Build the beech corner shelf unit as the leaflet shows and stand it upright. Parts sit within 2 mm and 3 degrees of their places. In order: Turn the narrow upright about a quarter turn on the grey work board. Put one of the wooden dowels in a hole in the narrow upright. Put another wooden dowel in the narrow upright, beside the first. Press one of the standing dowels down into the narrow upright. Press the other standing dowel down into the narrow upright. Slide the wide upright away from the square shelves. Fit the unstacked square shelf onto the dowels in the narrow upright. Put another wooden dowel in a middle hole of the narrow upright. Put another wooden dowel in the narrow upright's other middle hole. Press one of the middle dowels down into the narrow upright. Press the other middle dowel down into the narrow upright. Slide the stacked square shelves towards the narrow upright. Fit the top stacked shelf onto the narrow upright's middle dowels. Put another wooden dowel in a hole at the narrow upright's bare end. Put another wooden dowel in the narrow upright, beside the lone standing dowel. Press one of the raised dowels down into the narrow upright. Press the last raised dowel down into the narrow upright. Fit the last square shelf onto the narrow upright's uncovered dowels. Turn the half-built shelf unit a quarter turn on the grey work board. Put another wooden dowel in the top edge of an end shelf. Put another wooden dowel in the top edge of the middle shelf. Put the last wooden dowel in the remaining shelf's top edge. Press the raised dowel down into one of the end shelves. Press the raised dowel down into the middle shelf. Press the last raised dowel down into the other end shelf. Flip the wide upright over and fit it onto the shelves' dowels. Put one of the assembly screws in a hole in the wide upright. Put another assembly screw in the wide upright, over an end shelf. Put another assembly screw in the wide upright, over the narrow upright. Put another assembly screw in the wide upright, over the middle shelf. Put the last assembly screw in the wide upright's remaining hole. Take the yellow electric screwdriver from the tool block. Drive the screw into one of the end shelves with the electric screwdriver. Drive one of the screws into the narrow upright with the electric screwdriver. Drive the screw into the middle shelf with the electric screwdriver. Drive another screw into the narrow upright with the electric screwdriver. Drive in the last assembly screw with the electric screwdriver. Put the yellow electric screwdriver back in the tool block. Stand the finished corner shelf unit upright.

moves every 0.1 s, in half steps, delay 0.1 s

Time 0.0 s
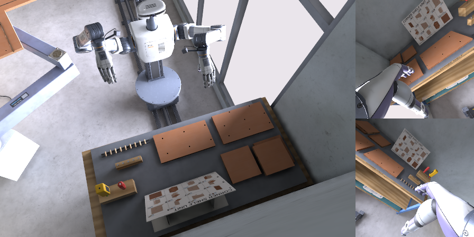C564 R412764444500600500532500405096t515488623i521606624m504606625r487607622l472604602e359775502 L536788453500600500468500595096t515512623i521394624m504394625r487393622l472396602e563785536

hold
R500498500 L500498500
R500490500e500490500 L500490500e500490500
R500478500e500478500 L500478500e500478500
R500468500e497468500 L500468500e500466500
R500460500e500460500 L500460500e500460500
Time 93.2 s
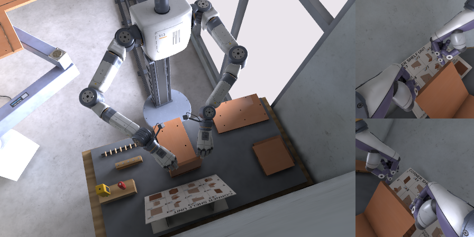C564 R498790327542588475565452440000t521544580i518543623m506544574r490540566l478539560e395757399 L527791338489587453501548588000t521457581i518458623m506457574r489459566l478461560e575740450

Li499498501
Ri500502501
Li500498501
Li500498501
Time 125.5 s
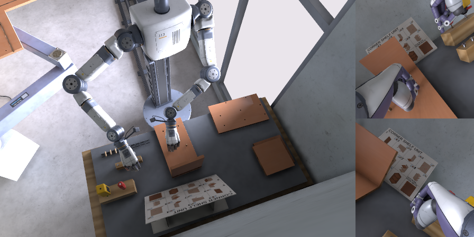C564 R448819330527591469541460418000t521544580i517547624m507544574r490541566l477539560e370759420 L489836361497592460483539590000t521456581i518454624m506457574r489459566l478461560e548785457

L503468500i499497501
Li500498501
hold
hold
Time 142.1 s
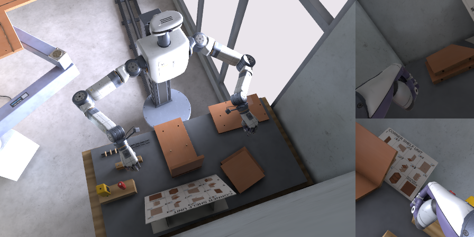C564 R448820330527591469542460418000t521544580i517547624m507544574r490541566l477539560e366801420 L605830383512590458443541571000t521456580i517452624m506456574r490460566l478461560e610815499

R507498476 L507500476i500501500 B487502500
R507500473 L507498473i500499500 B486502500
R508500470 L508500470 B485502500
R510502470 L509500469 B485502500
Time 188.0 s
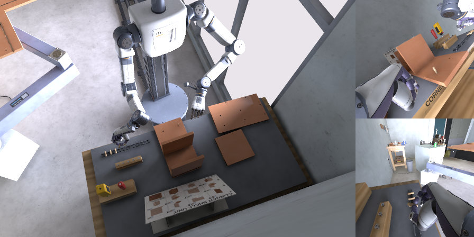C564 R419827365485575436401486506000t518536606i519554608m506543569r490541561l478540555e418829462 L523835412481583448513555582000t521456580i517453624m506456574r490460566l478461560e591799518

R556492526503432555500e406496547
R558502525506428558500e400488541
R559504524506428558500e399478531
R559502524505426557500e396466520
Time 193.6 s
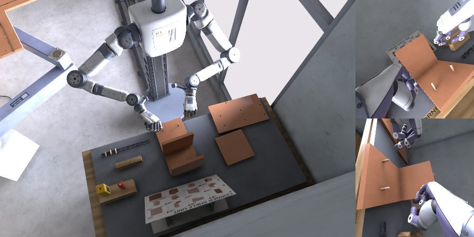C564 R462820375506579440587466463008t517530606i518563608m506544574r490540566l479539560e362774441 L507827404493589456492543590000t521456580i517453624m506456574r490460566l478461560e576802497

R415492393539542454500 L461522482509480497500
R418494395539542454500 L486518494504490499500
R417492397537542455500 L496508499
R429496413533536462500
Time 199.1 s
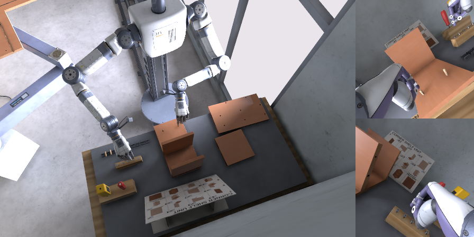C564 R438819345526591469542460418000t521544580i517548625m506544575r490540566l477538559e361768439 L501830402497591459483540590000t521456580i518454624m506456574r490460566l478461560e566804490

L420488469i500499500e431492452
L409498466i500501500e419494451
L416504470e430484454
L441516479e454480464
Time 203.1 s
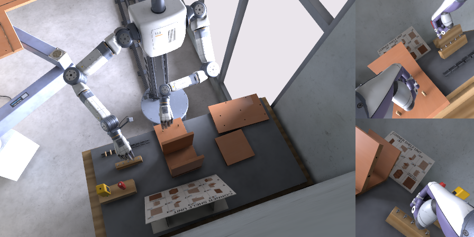C564 R438819345526591469541460418000t521544580i517548625m506544575r490540566l477538559e361772440 L479830393498591459483540590000t521456580i518452625m506456574r490460566l478461560e549801476

R543500492500492500500 L533500502500494500500 B500500482
R534502495 L527502502500494500500 B500500486
R521500496500498500500 L516500502 B500500491
hold
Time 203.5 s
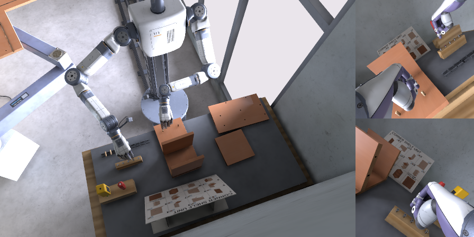C564 R438820345526591469541461418000t521544580i517548625m506544575r490540566l477538559e361775441 L478830393497591459484540590000t521456580i518452625m506456574r490460566l478461560e550802474

R501500499 L503500500
hold
hold
hold
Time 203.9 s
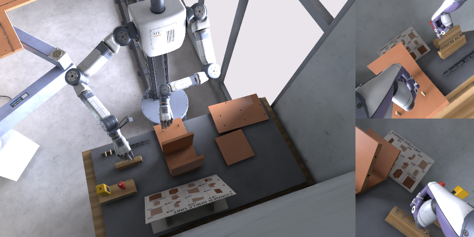C564 R438820345526591469541461418000t521544580i517548625m506544575r490540566l477538559e362776441 L478830393497591459484540590000t521456580i518452625m506456574r490460566l478461560e550802474

R500470500 L528492495499498501500
R500436500 L561484488499498504500
R500398500 L598474483499496504500e575482520
R510384502 L618468481498496507500e587474524
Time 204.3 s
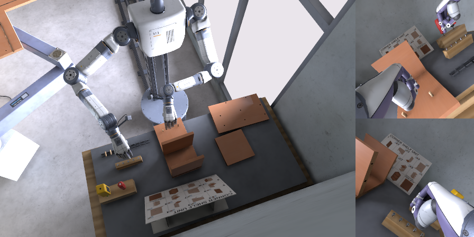C564 R438808344526591469541460418000t521544580i517548625m506544575r490540566l477538559e360771441 L490827391496591458481540590000t521456580i518452625m506456574r490460566l478461560e559800477

R533386502501500499500 L628464477498494507500e591470531
R566408502501502496500 L628464477498494507500e586470537
R599446502503502494500 L628466477497496506500e580468539
R622480502502502493500 L629466475497496506500e576464541
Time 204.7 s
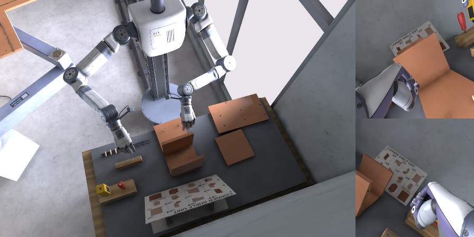C564 R450789345528591470539460417000t521544580i517548625m506544575r490540566l477538559e366771434 L516820387494590457476541588000t521456580i518452625m506456574r490460566l478461560e577794484

R634500504502502493500 L632464475498494507500e567464541
R634502504502504493500 L629464475497494508500e560464539
R634502504503504492500 L629464478496494507500e555462539
R631500503503504492500 L626466478497494506500e549460536
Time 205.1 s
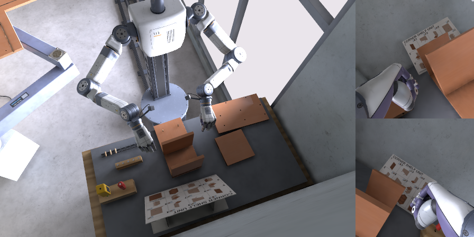C564 R478788346533590471535460415000t521544580i517548625m506544575r490540566l477538559e385779424 L543812382491589454471541586000t521456580i518452625m506456574r490460566l478461560e590786493

R633500505502504493500 L630464477497494506500
R631500503500504492500 L628466477498494507500
R634500504500502492500 L630464477498494507500
R634502504502502493500e615504481 L630464477497494506500
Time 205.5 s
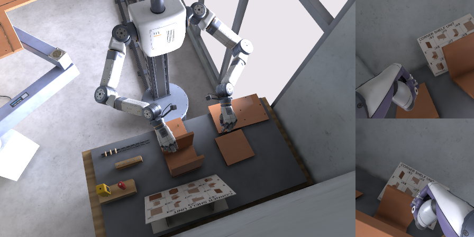C564 R506788347537588471531459414000t521544580i517548625m506544575r490540566l477538559e409783417 L570805377489587453465541584000t521456580i518452625m506456574r490460566l478461560e597778499

R633500505503504492500e616498488 L628466477497494506500
R633498505503504492500e619494496 L628464477496494507500
R631500503500504492500e620490503 L629464478497494508500
R631502503500504492500e621484510 L626464478498494507500
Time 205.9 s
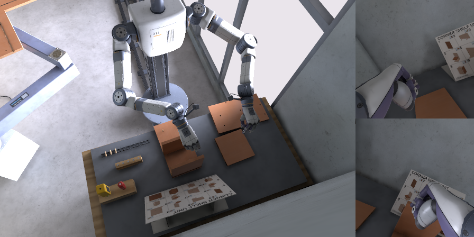C564 R534788349541587472527459413000t521544580i517548625m506544575r490540566l477538559e434782416 L597797373486586450460541582000t521456580i518452625m506456574r490460566l478461560e600769500

R630502505502504493500e623476517 L604470480499496504500
R627504505502502493500e624468525 L578478486497496503500
R598516503500502494500e591476528 L540490492
R564526502500502494500e559482521 L514494497
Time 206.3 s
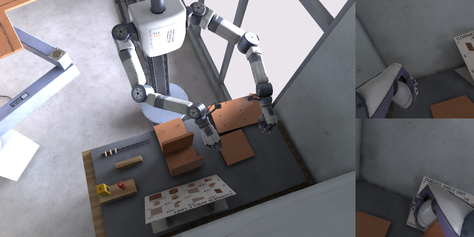C564 R559790350545585473524460412000t521544580i517548625m506544575r490540566l477538559e458776421 L614792370485585449456541580000t521456580i518452625m506456574r490460566l478461560e600764496

R524520499 L499500499500500500500
R506506497
hold
R499502499
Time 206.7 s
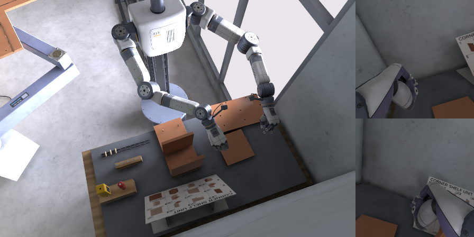C564 R562792350546585473522459411000t521544580i517548625m506544575r490540566l477538559e461775423 L614792370485585449456541580000t521456580i518452625m506456574r490460566l478461560e600764496

hold
hold
L499500501
hold
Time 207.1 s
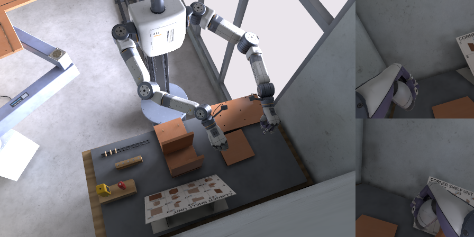C564 R562792350546585472522459411000t521544580i517548625m506544575r490540566l477538559e461775423 L614792370485585449456541580000t521456580i518452625m506456574r490460566l478461560e600764496

R499500499
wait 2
R500502500 L500502500
R500510500e499510499 L500510500e500508500
R500524500e499524499 L500522500e500520500
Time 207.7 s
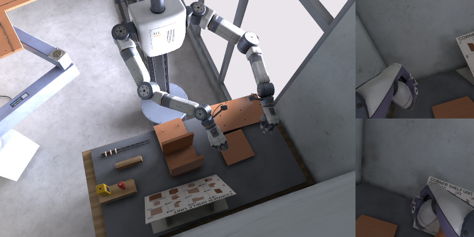C564 R562793350546585472522459411000t521544580i517548625m506544575r490540566l477538559e461776423 L614793370485585449456541580000t521456580i518452625m506456574r490460566l478461560e600765496

R500536500e499536499 L501536499e500534500
R500544500e500544500 L501544499e500542500
R500554500e500548503 L500554500e500548500
R500550500e501546501 L500550500e500546500
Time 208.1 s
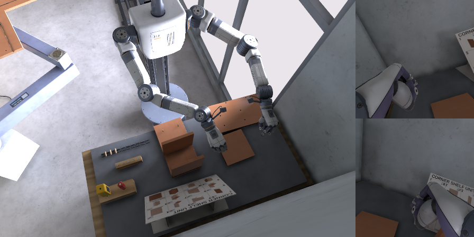C564 R562801350546585472522459411000t521544580i517548625m506544575r490540566l477538559e461785423 L614801370485585449456541580000t521456580i518452625m506456574r490460566l478461560e600773496

R500546500e501544501 L500546500e500544500
R500540500e500540500 L500540500e500542500
R500540500e500540500 L500542500e500540500
R500538500e500540500 L500538500e500540500
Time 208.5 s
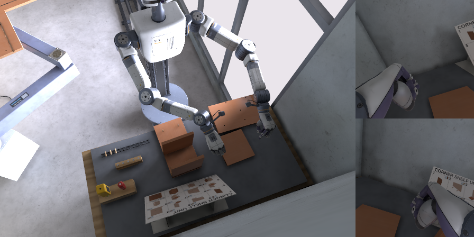C564 R562811350546585473522459411000t521544580i517548625m506544575r490540566l477538559e461793423 L614811370485585449456541580000t521456580i518452625m506456574r490460566l478461560e600782496

R500542500e500540500 L500540500e500540500
R500540500e500538500 L500540500e500540500
R500538500e500538500 L500538500e500538500
R500534500e500538500 L500534500e500538500
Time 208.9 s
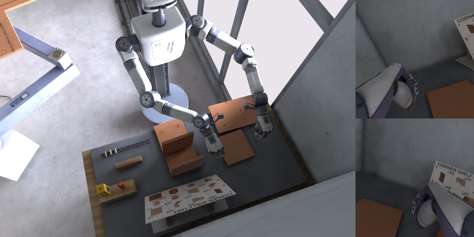C564 R562819350546585473522459411000t521544580i517548625m506544575r490540566l477538559e461802423 L614819370485585449456541580000t521456580i518452625m506456574r490460566l478461560e600791496

R500536500e500538500 L500536500e500538500
R500538500e500538500 L500540500e500538500
R500538500e500538500 L500540500e500538500
R500538500e500538500 L500538500e500538500
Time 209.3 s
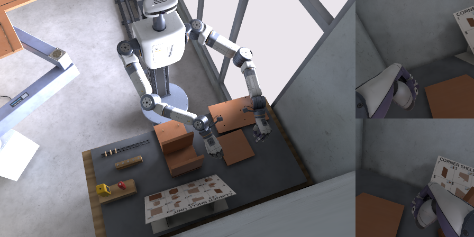C564 R562827350546585473522459411000t521544580i517548625m506544575r490540566l477538559e461810423 L614827370485585449456541580000t521456580i518452625m506456574r490460566l478461560e600798496

R500536500e500538500 L500536500e500538500
R500538500e500538500 L500538500e500538500
R500534500e501536499 L500534500e500536500
R500526500e500532497 L500526500e501532501
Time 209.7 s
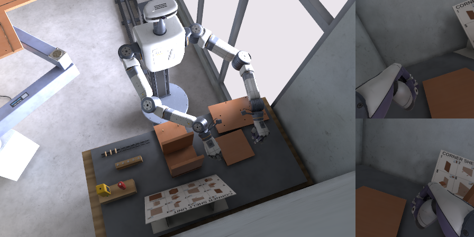C564 R562835350546585473522459411000t521544580i517548625m506544575r490540566l477538559e461818423 L614835370485585449456541580000t521456580i518452625m506456574r490460566l478461560e600806496

R500514500e500520497 L500512500e503520500
R500504500
hold
hold
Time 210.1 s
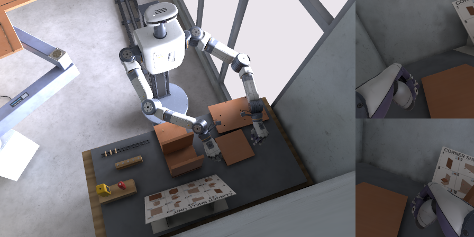C564 R562837350546585472522459412000t521544580i517548625m506544575r490540566l477538559e461820422 L614837370485585449456541580000t521456580i518452625m506456574r490460566l478461560e600809496

hold
R500514500 L500514500
R501524501e499502499 L500524500
R503530500e499500499 L500530500
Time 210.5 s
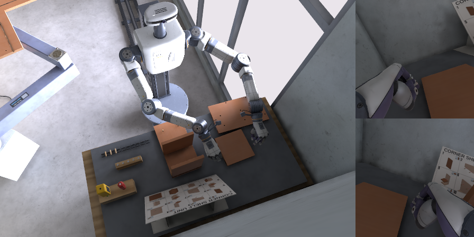C564 R562839350546585473522459411000t521544580i517548625m506544575r490540566l477538559e461821423 L614839370485585449456541580000t521456580i518452625m506456574r490460566l478461560e600810496

R501524499e501500499 L500528500
R500518500e500502500 L500518500
hold
hold
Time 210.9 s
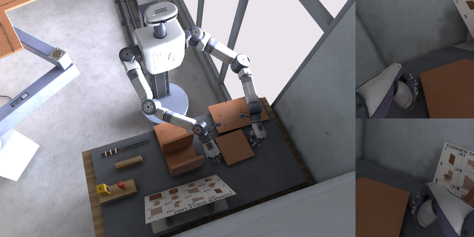C564 R563843350546585472522459411000t521544580i517548625m506544575r490540566l477538559e461821422 L614843370485585449456541580000t521456580i518452625m506456574r490460566l478461560e599811496

hold
R507502504 L490502496
R515504507e513490502 L483504494
R520502509e516484502 L479504493
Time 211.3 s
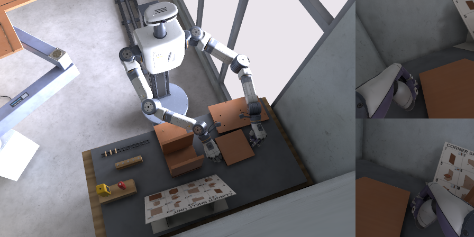C564 R564844351546585473522459411000t521544580i517548625m506544575r490540566l477538559e462820423 L612843369485585449456541580000t521456580i518452625m506456574r490460566l478461560e599812496

R517500506500502500500e516484502 L483502494
R517500506e515486504 L482500493
R520500509e515486504 L478500491
R525498512e520484506 L472500488
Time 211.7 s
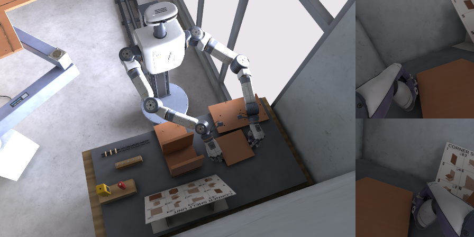C564 R565844351544585471521459411000t521544580i517549625m506544575r490540566l477538559e464817423 L611844369486585449456541580000t521456580i517450625m506456574r490460566l478461560e599812495

R529496516e520484506 L468498487
R529482519i501497499e516478502 L466484488i501504499
R526464524e506470494 L466466491
R522446531i501494498e497458486 L463448499i501506498
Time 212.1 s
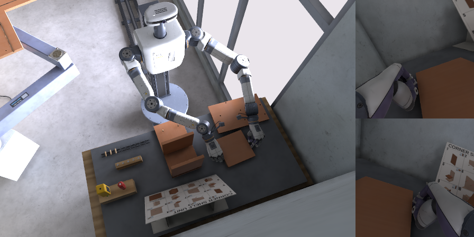C564 R566842351543585471520459411000t521544580i516555627m506544575r490540566l477538559e464812422 L611841369487585450455540580000t521456580i516447626m506456574r490460566l478461560e599811496

R519434540i502490497e490448481 L460436508i501507498
R516426551504492499500i502487496e480444483 L459426518501506504500
R510422562508492500500i502486496e479452484 L456422529506506506500i502511496
R507426574513492502500i503484495e480462488 L451424539508508506500i502510497
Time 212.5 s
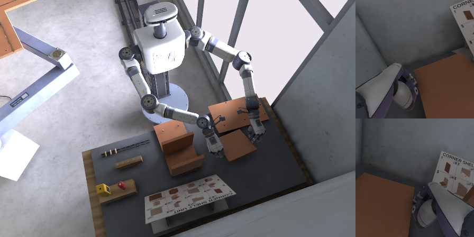C564 R564828356542586472520461410000t521544580i516556627m506544575r490540566l477538559e459802417 L608828375487586451454538580000t521456580i516447626m506456574r490460566l478461560e603805500

R504432582516492502500i503484495e482462490 L447432549513508507500i502510497
R503446586517492503500i503484495 L445446553514506509500i502512496
R503456589517492503500i503484494 L447458557513506510500i502512496
R504470588514490500500i503485495 L447472554511508509500i502513496
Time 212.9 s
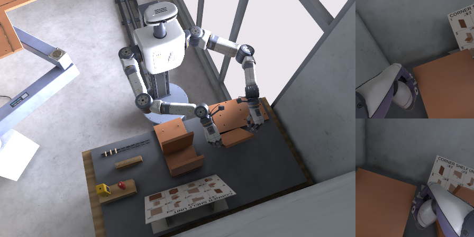C564 R559817369539590481520471406000t521544580i516553626m506544575r490540566l477538559e453796415 L603817387484590459453529583000t521456580i516446626m506456574r490460566l478461560e607799508

R506482581511490500500 L450486549510508507500i503515495
R509492572508492500500i503483494 L450496540i503516494
R512494564507492499500 L453496532503508506500
R512476547506494497500i503484494e503484500 L459476515503506506500i503516494e501502507
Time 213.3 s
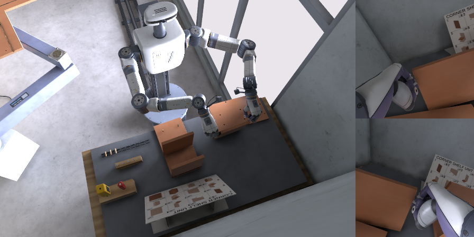C564 R554814379538591485521476405000t521544580i517550625m506544575r490540566l477538559e450795413 L599814398482591464452524584000t521456580i517450625m506456574r490460566l478461560e609798516

R509450530503496497500i503484494 L462450501501502504500e499474487
R498430527501500496500 L456430501499500504500i503514494
R484430541501500496500 L443428516499500504500
R468448567501500496500e479474495 L430448546499500504500i502510495
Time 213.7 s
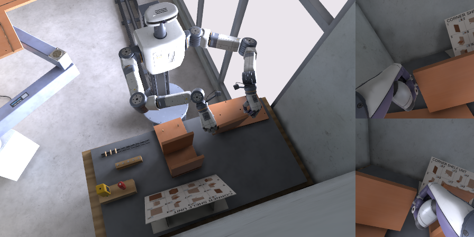C564 R550803382538591485518477404000t521544580i517547624m506544575r490540566l477538559e447789413 L596803401482592464449523583000t521456580i518457623m506456574r490460566l478461560e609793516

R457474594501500499500e465484492 L417472572497498503500i502508496
R450490610501500499500e465494492 L410492588499498501500i501507497
R444494612500500497500e469498494 L404494590499500501500i501507497
R435498599500500497500e463500494 L397498580500500503500i501507497
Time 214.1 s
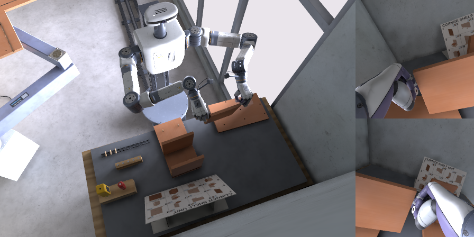C564 R537800400537591483514476404000t521544580i517547624m506544575r490540566l477538559e438787411 L582800418484592463446524581000t521456580i517454624m506456574r490460566l478461560e611791526

R425500581503500497500i502488495 L389498563i502508497
R413500542i502489495 L374500525
R402500506 L366500488500504503500i501507497
R400500483e391514503 L358502465i501508497e468476381
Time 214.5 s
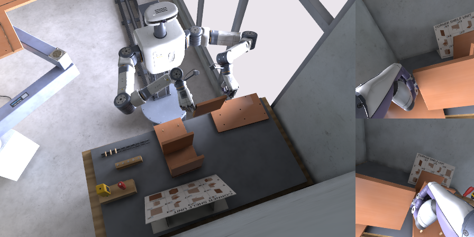C564 R516800407536591483512477403000t520543580i521542622m506544575r490540566l477538559e422789409 L563800425485591463444523580000t521456580i517451625m506456574r490460566l478461560e610790520

R403500480i498495498e389512512 L355502460
R404498482i500494497e388512522 L358500462i502509497
R403498480i499497498 L358500465i502512496
R400498474i501493497 L362500464i502513495
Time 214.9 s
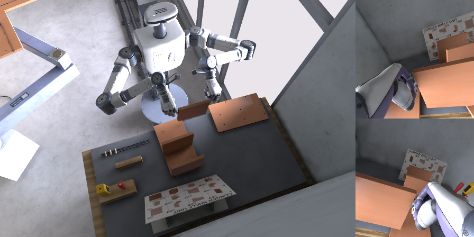C564 R493800400537592483513477403000t521544580i518545624m506544575r490540566l477538559e396792413 L538800417484592463444523580000t521456580i517449626m506456574r490460566l478461560e601785496

R404500476i501494497 L366502465i502514495
R414500480 L379502467
R427502485i501491496 L393504473i503514494e426484424
R442506489i501490496 L410506476e434484441
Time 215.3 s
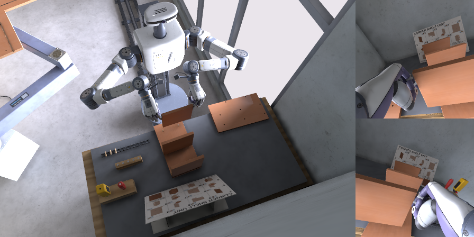C564 R472800393537591484512478403000t521544580i516552626m506544575r490540566l477538559e374795424 L517801411484592463445523580000t521456580i517451625m506456574r490460566l478461560e587782478

R456506492 L425506480
R483504500 L446502488i500511495
Ri502485495 Li500501500
R518502513i503483494 L485498496i500499501
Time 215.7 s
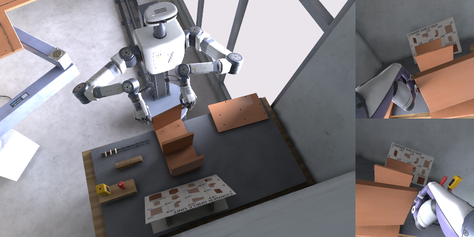C564 R463801390537591483512477403000t521544580i516556627m506544575r490540566l477538559e366796431 L509802408485592464445523581000t521456580i519462620m506456574r490460566l478461560e581780473

Ri503482494 Li500501500
Li498498501
Ri504479493 Li500498501
Ri504480493 Li497496502
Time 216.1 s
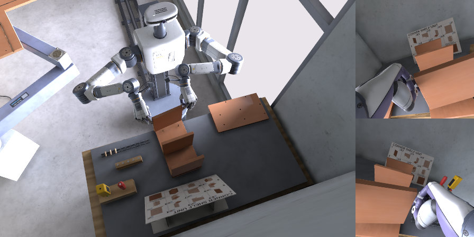C564 R464801391537591483512477403000t521544580i516552626m506544575r490540566l477538559e366796431 L509802408484592463445523581000t521456580i518455624m506456574r490460566l478461560e581781473

Ri504480492 Li498500500
R520500512
Ri501491495
Ri503488494 Li500512496
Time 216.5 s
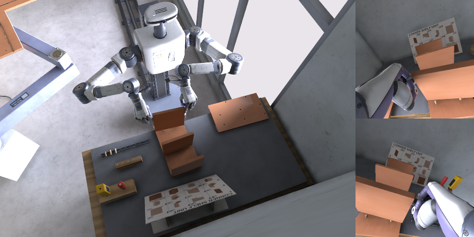C564 R464801391537591484513477403000t521543581i518542622m506544575r490540566l477538559e366796431 L509802408484592463444523580000t521456580i516445627m506456574r490460566l478461560e580781473

Ri504488494 Li501513496
Ri503490495 Li501514495
Li502515495
Ri502491495 Li502516495
